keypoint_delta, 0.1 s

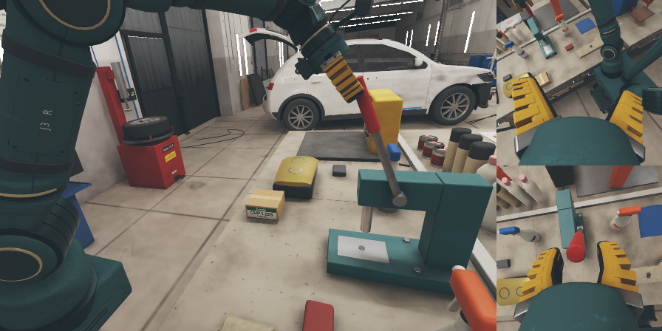R 191 67 478, 54 82 -19, -33 0 -95, 51. L -491 -110 667, 59 63 -50, -77 26 -58, 87. Camera 1405, -4 39 92, 99 10 0

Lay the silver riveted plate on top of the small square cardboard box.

R454497522506494493509494501 L499500500497501497503499502
